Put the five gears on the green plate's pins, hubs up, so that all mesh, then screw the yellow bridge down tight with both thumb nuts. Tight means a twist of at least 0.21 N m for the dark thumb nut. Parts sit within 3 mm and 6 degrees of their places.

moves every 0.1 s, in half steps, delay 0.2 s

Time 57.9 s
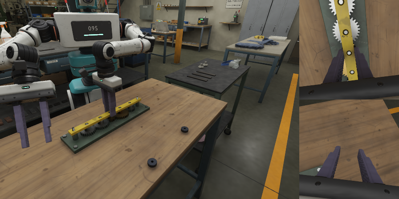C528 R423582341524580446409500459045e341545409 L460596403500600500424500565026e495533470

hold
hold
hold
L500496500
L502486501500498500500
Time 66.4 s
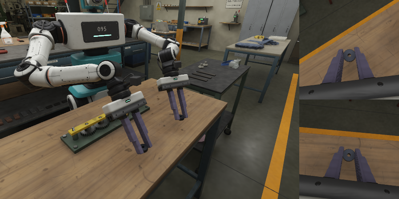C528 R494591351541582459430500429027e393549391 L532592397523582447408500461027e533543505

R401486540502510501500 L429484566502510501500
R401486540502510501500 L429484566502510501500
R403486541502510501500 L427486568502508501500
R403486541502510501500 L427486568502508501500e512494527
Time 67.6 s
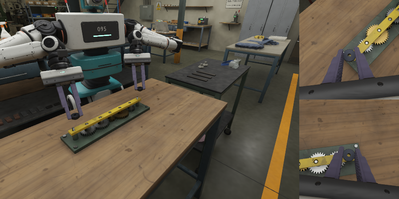C528 R433582376531582452416500446027e339539396 L488582439512582443402501481027e539544520

R491516505 L492514507
R499506502
R500500500
hold
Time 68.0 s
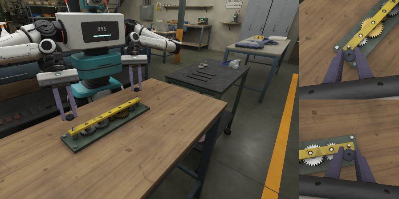C528 R430585377530582452415500447027e336538398 L485585441510582444402500482027e538546521

R501500498 L500500497
R507500488 L503500487
R514502478 L504502475
R518504473 L505504471
R517504475 L506504472
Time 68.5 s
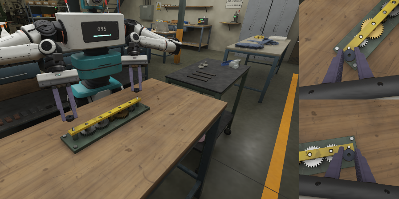C528 R431585375530582452415500447027e337539397 L486586438510582444402500482027e538546519

R512506481 L506506479
R507510488 L503508487e501494496
R504512495 L499510494e502500501
R500510500 L501510498e499506504
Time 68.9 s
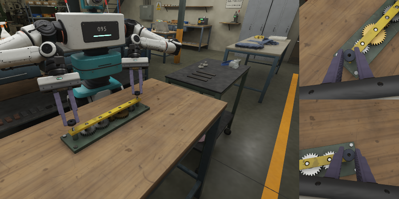C528 R434587370530582452415500447027e339541396 L487587433510582444402500482027e537546517

R500510500 L502510501
R500510500 L500510500
R500508500 L500508500
R500508500 L500508500
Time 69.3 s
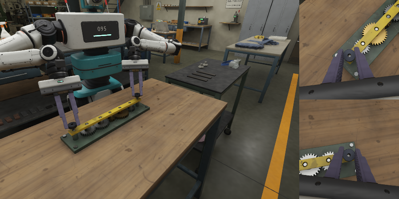C528 R434590370530582452415500447027e339541397 L487590433510582444402500482027e537547518

hold
hold
R500502500500500500519 L500502500500500500519
hold
hold
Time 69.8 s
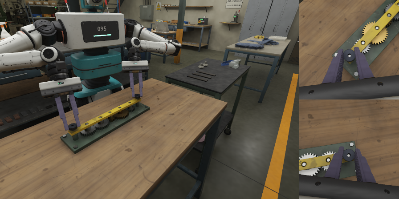C528 R434590370530582451415500447027e339542397 L487590433510582444402500482027e537547518

hold
hold
hold
R500496500 L500498500
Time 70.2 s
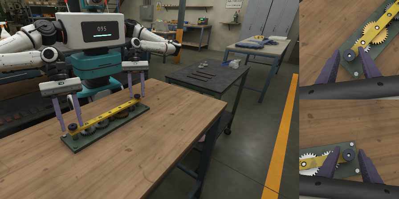C528 R434591370530582452415500447046e339542397 L487591433510582444402500482046e537547518

R500484500 L500488500502498501500
R500472500500496500500 L500480500504496501500
R502476501503480502500 L500484503509488502500
R504486505506462505500 L502488504513482503500
R505492506508450506500 L502488504518476503500
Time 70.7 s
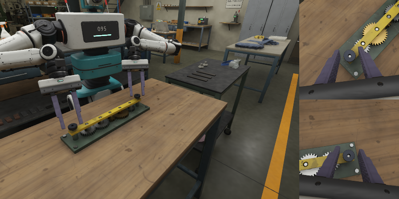C528 R434587370532582453417500444046e338539397 L487588433511583446402500480046e536546515

R504490508508442506500 L502490504521472506500
R503490510507438508500 L502490504521470509500e486478456
R503488510505436509500 L501488506520470510500e489454459
R501490508504436511500 L501486506521472511500e492440464
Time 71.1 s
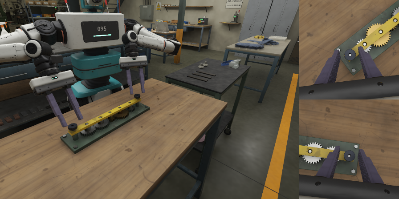C528 R435584372543587476450500413046e332533399 L487585434517591463409500458046e533542505

R500490507503436512500 L500486503520472513500e495440474
R498490509502434514500 L499486502517470513500e491450475
R498490509500434513500e543510477 L499488502517470513500e491460478
R498490506497436513500 L499488502516472515500e494468488
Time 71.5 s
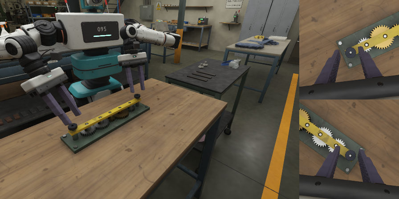C528 R435582374542591497491500400046e337535396 L487582435515597479419500441046e531530498

R496490505496436512500 L497486500515472517500e495482491
R495492504494436511500 L497488500513476515500e493490490
R493492502493436512500e527504488 L496490499511480511500e495486494
R494490501491436511500e552502482 L497492500508484509500e500482497
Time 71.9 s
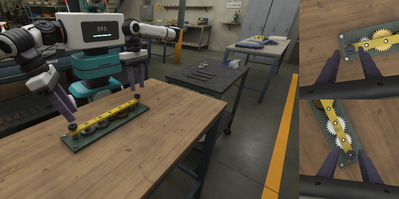C528 R434580375530594514540500409046e348537391 L487580435506600494434500425046e530525496

R496488499491436511500 L500494500505488506500e502486501
R497490498490438510500e541488486
R498490496488438506500e531468486
R496490495488436506500e520464490
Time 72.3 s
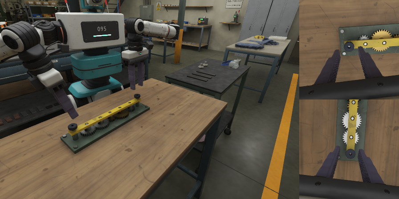C528 R433577375515597519579500439046e358535388 L486578435501600500443501418046e529522495

R498490496488436503500e519464492
R500494493488436503500e514478495
R502498491487436500500e514480495
R500504493488438499500e504482498
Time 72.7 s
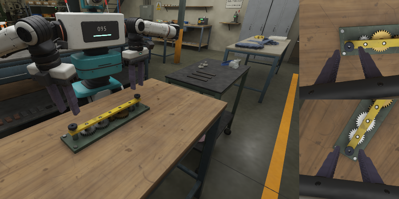C528 R433575374503599514599499484046e362528386 L486578435501600500443501418046e529522495

R499510494488442499500
R500512497490448497500 L498500499
R500510497492456497500
R500506497494466498500
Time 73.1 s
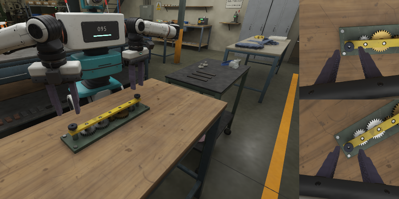C528 R433577373499600505595500530046e362526386 L486578435501600500443501418046e529522495

R501504498494476498500
R500502500497488498500
R500500500
hold
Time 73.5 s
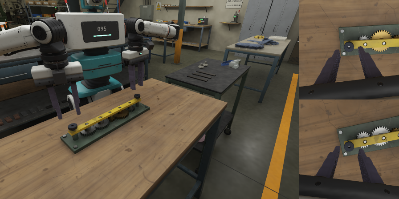C528 R433578372500600500585500552046e361527386 L486578435501600500443501418046e529522495

hold
R500514500 L502514501
R500530500 L502530501
R500540500 L500540500
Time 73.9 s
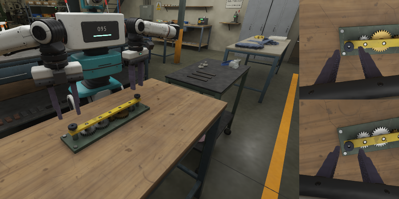C528 R433579372500600500585500552046e361527386 L486579435501600500443501418046e529523495

R501542498 L500542500
R500538500 L500538500
R500532500 L502532501
R500524500 L500522500
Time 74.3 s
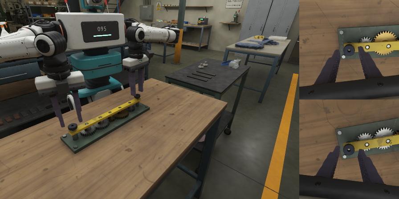C528 R433588372500600500585500552046e360530386 L486588435501600501443501418046e530527496

R500518500 L500516500
L500510500
hold
hold
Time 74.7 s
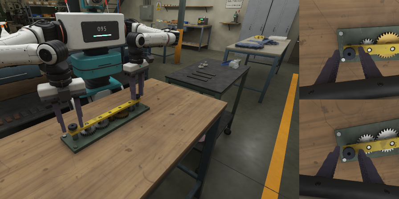C528 R433592372500600500585500552046e360532387 L486592435501600501443501418046e530529496

hold
R500500500500500500460 L500498500499500502460
R500500500500500500460 L500500500499500502460
R500500500500500500460 L500500500500500500460
hold
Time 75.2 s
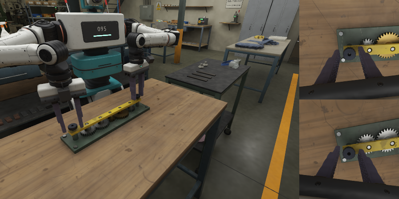C528 R433592372500600500585500552046e360532387 L487592435500600500443500418046e530530496

L500500500501500498472
R500500500500500500471
hold
hold
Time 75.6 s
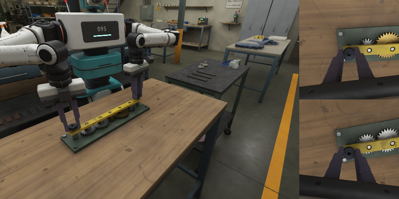C528 R433592372500600500585500552027e359532387 L486592435500600500443500418027e530529496

R502500501500524500500 L500500500500524500500
R502500501500566500500 L500500500500568500500
R502500501500592500500 L500500500500598500500
R500500500500600500500e500498500 L500500500500606500500
R502500501500602500500 L500500500500606500500
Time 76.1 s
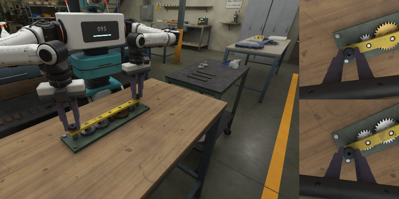C528 R433592372500600500599500512027e360532387 L486592435500600500413500451027e530529496

R502500501502602501500 L502500501501606498500
R502500501502602501500 L502500501501608498500
R502500501500602500500 L502500501500608500500
R502500501500602500500 L502500501501606498500
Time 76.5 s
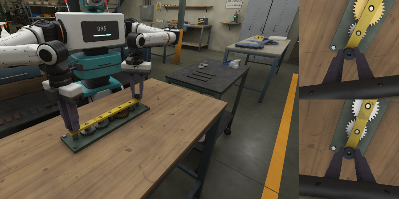C528 R433592372500600500578500438027e360532387 L486592435500600500405500531027e530528496

R502500501500604500500 L502500501501606498500
R502500501500604500500 L502500501500608500500
R502500501500602500500e501494498 L502498501500608500500
R502500501500602500500 L502498501501606498500
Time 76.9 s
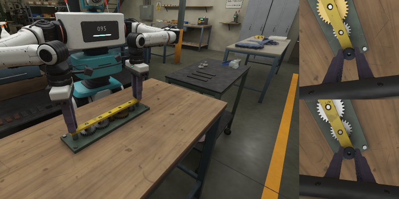C528 R433592372500600500510500401027e360534387 L486592435500600500459500591027e530527496

R502498501500602500500 L502498501501606498500
R502498501500602500500 L502498501500608500500
R502498501501602498500 L502498501501608498500
R502498501501602498500 L502498501501606498500
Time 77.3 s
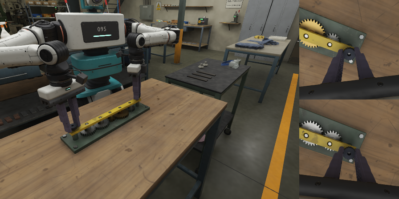C528 R433592372500600500437500423027e360533387 L486592435500600500539500592027e530526496

R502498501500602500500 L502498501500606500500
R502498501500602500500 L502498501501606498500
R502498501501602498500 L500498500501608498500
R500498500501604498500 L500498500500608500500
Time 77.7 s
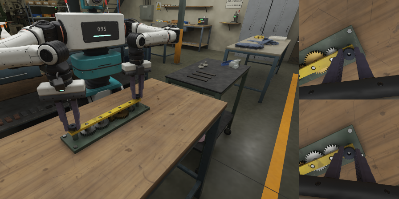C528 R433592372500600500400500490027e360534387 L486592435500600500594500534027e530526496

R500498500500604500500 L500498500500606500500
R502498501500602500500 L500498500501582498500
R502498501501602498500 L500498500500540500500
R502498501500602500500e500498500
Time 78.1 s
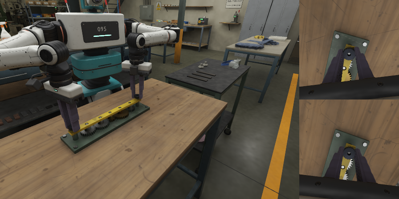C528 R433592372500600500424500564027e360536387 L486592435500600500592500461027e530525496

R502498501500602500500
R500498500501580498500
R500498500500538500500
hold
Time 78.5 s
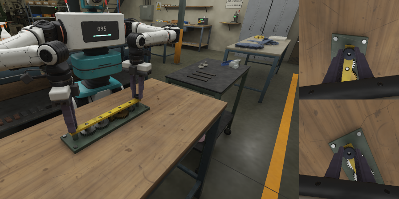C528 R433592372500600500488500599027e360536387 L486592435500600500590500457027e530525496

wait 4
R500496500 L500496500
hold
hold
R500496500500500500512 L500496500500500500512
hold
hold
hold
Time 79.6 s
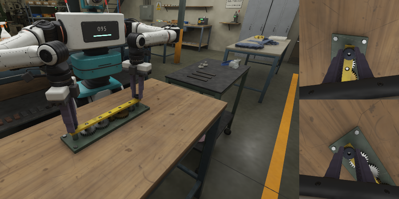C528 R433592372500600500489500599027e360536387 L486592435500600500590500457027e530525496

hold
R499502502
R499502502500474500500 L499502502501474498500
R499500502500430500500 L499500502500430500500
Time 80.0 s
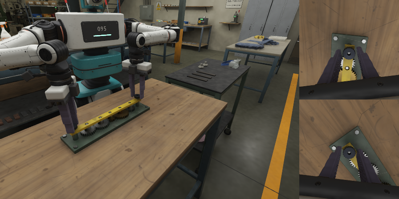C528 R433591372500600500489500599039e360536387 L486592435500600500590500457039e530525496

R500500500500402500500 L500500500500402500500
R500500500500394500500 L500500500500394500500
R500500500500392500500 L500500500500392500500
R500500500500392500500 L500500500500392500500
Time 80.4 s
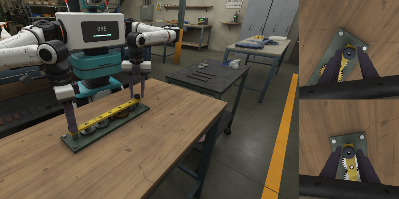C528 R433592372500600500430500571039e360535387 L486592435500600500598500522039e530525496

R500500500500392500500 L500502500500392500500
R500500500500392500500 L500502500500392500500
R500500500500392500500 L500500500500392500500
R500500500501392498500e496490499 L500498500500392500500
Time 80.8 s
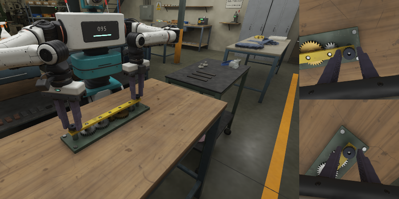C528 R433592372500600500400500496039e360535387 L486592435500600500549500587039e530526496

R500500500501392498500 L500500500500392500500e502494501
R498498499498392499500 L500500500498392499500
R500500500498392499500 L500500500498392499500
R500500500500392500500 L500500500500392500500
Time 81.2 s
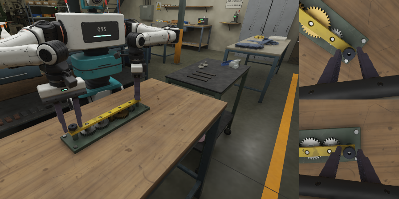C528 R433591372500600500445500417039e360534387 L486592435501600500459500591039e530526496

R500500500500392500500 L500500500500392500500
R500500500500392500500 L500500500498392499500
R500500500500392500500 L500500500498392499500
R500500500500392500500e501488498 L500500500499392502500
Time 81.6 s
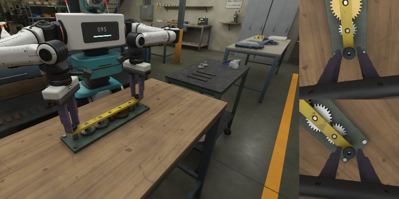C528 R433592372500600500514500401039e360533387 L486592435501600500408501540039e530526496

R500500500500392500500 L500500500499392502500
R500500500500392500500 L500500500500392500500
R500500500500392500500 L500500500500392500500
R501500498500392500500 L500500500500392500500
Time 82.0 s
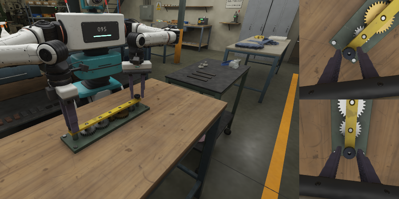C528 R433592372500600500583500445039e359532387 L486592435500600500409500459039e530527496

R500500500500392500500 L500500500500392500500
R502500501500392500500 L500500500500392500500
R500500500500392500500 L500500500501392498500
R500500500500392500500 L500500500501392498500
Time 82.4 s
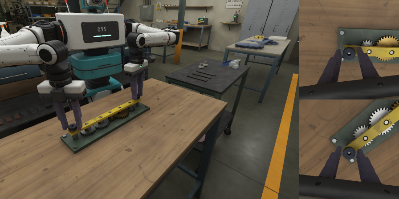C528 R433592372500600500594500535039e360532387 L486592435500600500480500402039e530529496

R500500500500416500500 L500500500498416499500
R500500500500460500500 L500500500500460500500
hold
L499500502500500500500
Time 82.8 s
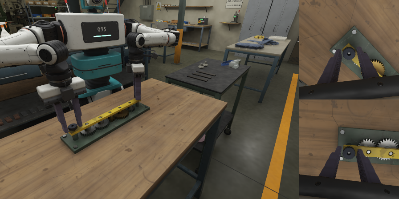C528 R433592372500600500567500575039e360532387 L486592435500600500528500404039e530529496

L500500500
hold
hold
hold
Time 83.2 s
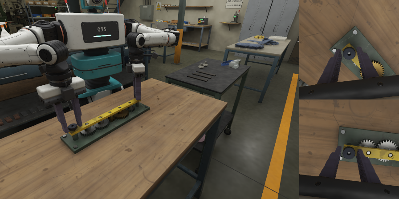C528 R433592372500600500567500575039e360532387 L486592435500600500528500404039e530529496

L500502500
R500502500
hold
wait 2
R500500500500500500461 L500500500500500500461
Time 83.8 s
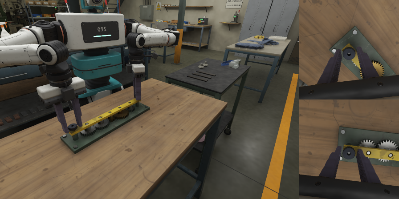C528 R433592372500600500567500575039e360532387 L486592435500600500528500404039e530529496

hold
hold
hold
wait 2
R500500500500524500500 L500500500500526500500
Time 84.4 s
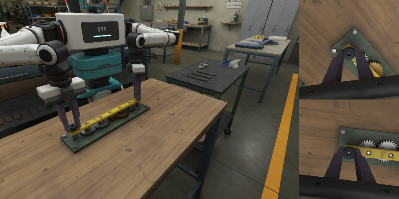C528 R433592372500600500567500575027e360532387 L486592435500600500528500404027e530529496

R500500500500570500500 L500500500500570500500
R500500500500600500500 L500500500500598500500
R500500500500606500500e500496500 L500500500500606500500
R500498500500608500500 L500500500500608500500
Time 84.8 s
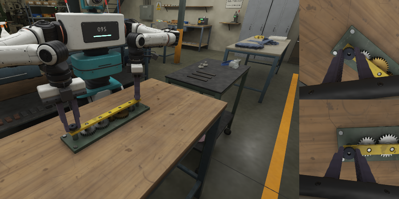C528 R433592372500600500588500547027e360532387 L486592435500600500493500400027e530529496

R500498500500608500500 L500500500500608500500
R500498500500608500500 L500498500500608500500
R500498500500608500500 L500498500500608500500
R500498500500608500500 L500498500500608500500
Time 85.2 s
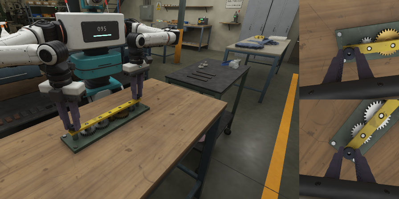C528 R433592372500600500594500466027e360532387 L486592435500600500422500438027e530528496

R500498500500608500500 L500498500501610498500
R500498500500608500500 L500498500501610498500
R500498500500610500500 L500498500501608498500
R500498500502610501500e501494498 L500498500501608498500
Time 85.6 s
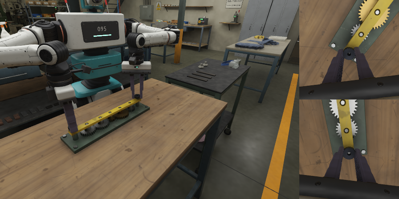C528 R433592372500600500538500408027e360533387 L486592435500600500402500517027e530527496

R499498502500608500500 L500498500501608498500
R499498502500608500500 L500498500501608498500
R499498502503608500500 L500498500500608500500
R499498502500608500500 L500498500500608500500
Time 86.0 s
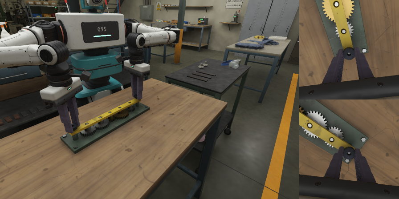C528 R433592372500600500456500410027e360533387 L486592435500600500447500585027e530526496

R499498502500608500500 L500498500501608498500
R499498502501608498500 L500498500500608500500
R500498503500608500500 L500498500500608500500
R500498503500608500500 L500498500501608498500
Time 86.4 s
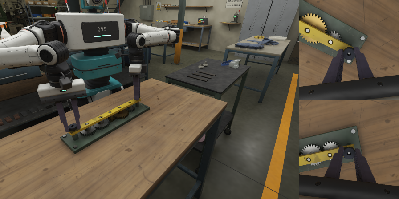C528 R433592372500600500402500482027e360534387 L486592435500600500537500593027e530526496

R500498503501608498500 L500498500500608500500
R500498503500608500500 L500498500500608500500
R502498501500608500500 L500498500501608498500
R502498501501608498500 L500498500500608500500
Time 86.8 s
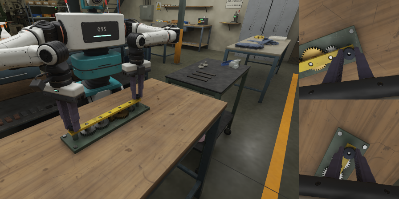C528 R433592372500600500421500561027e360536387 L486592435500600500594500535027e530526496

R502498501500608500500e500498500 L500498500500610500500
R502498501500584500500 L500498500501584498500
R502498501501540498500 L500498500500538500500
hold
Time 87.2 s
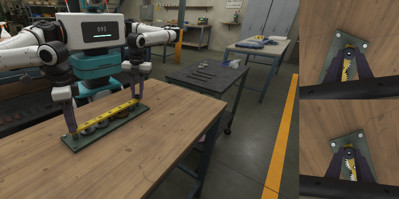C528 R433592372500600500479500598027e360536387 L486592435500600500594500466027e530525496

hold
L500498500500500500500
hold
R502498501500500500512 L500498500500500500512
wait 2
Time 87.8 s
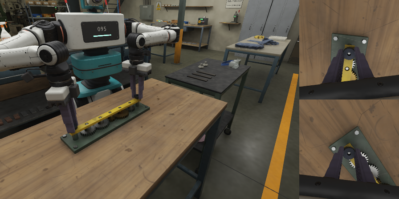C528 R433592372500600500489500599027e360536387 L486592435500600500590500457027e530525496

hold
hold
hold
R498500499500474500500 L500500500500476500500
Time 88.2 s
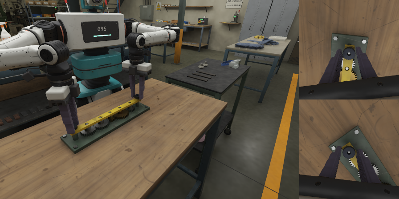C528 R433592372500600500489500599039e361536387 L486592435500600500590500457039e530525496

R498500499500430500500 L500500500500430500500
R500500500500402500500 L499500502500402500500
R500500500500394500500 L499500502500394500500
R500500500500392500500 L500500500500392500500
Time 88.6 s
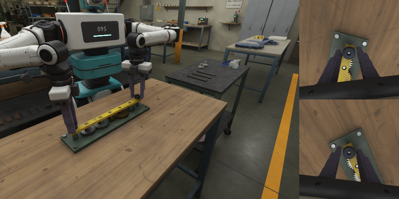C528 R433592372500600500455500589039e360536387 L486592435500600500600500491039e530525496

R500500500500390500500 L500500500500392500500
R500500500500392500500 L500500500500392500500
R500498500500392500500 L500500500500392500500
R500498500500392500500 L500500500500392500500
